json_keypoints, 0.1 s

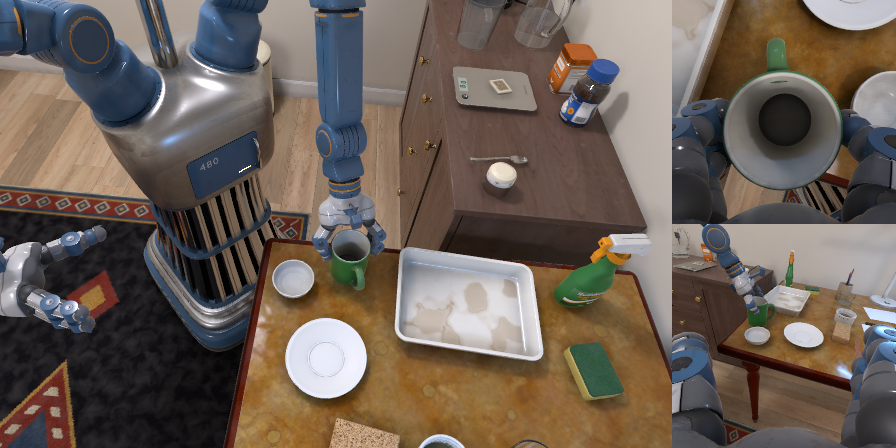R 415 -353 998, 51 85 -12, 86 -51 5, 115, tips 0 -72 116, 15 70 117, -15 70 117. L 549 55 835, 45 -21 -87, -43 -90 0, 71, tips 0 47 116, 15 -46 117, -15 -47 117. Camera 861 -306 1568, -41 42 -81, 65 76 6
{"right": {"points": [354.2, -455.4, 1012.3, 357.1, -319.1, 994.0, 473.1, -387.1, 1001.2], "thumb": [0.0, -71.6, 115.8], "index": [15.3, 70.4, 117.4], "middle": [-15.3, 70.4, 117.4]}, "left": {"points": [494.9, 79.9, 939.2, 529.0, 13.4, 834.8, 568.1, 96.0, 834.9], "thumb": [0.0, 47.1, 115.8], "index": [15.3, -46.5, 117.3], "middle": [-15.4, -47.1, 117.3]}}

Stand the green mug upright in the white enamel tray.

{"right": {"points": [354.1, -455.4, 1012.4, 357.1, -319.1, 994.0, 473.0, -387.1, 1001.3]}, "left": {"points": [494.9, 79.9, 939.5, 532.6, 20.9, 835.1, 564.5, 88.3, 835.2], "thumb": [0.0, 19.8, 108.3], "index": [14.5, -23.8, 112.3], "middle": [-14.6, -22.6, 112.3]}}
